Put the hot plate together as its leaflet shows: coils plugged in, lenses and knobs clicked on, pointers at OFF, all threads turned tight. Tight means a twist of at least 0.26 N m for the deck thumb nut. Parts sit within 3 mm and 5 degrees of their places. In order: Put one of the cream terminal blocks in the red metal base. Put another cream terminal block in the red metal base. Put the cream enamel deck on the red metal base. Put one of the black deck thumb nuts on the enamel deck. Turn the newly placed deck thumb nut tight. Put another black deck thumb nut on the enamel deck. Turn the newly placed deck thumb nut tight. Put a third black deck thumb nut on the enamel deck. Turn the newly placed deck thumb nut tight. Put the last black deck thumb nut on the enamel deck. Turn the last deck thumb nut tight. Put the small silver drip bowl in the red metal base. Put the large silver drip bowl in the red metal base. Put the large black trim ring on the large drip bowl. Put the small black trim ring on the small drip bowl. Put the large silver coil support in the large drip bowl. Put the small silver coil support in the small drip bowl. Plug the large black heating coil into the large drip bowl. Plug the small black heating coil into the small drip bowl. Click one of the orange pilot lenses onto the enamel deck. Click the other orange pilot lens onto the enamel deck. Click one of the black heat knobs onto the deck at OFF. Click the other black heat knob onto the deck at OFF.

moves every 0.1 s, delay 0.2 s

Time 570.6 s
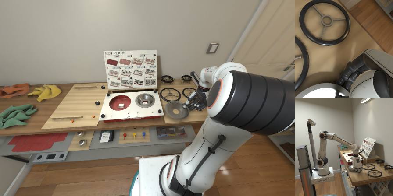C545 R575645371445582485580557520020t521546677i534587678m509588678r486557594l469556585e545533282 E495545

Rt500505500i500496500m500495500
Rt500504500i500495500m500496500
Rt500499500i500495500m500495500
Ri500495500m500495500
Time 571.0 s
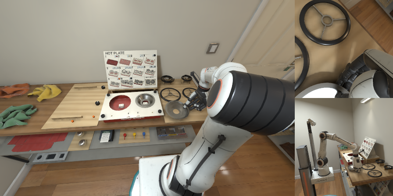C545 R575645371445582485580557520009t521551677i534581678m509582678r486557594l469556585e545533282 E495545

Ri499500500m500495500
Rm500495500
Rt501508498i499496499m500498499r500500499l501500499
Rt501511497i499494498m500498498r500501497l501500497
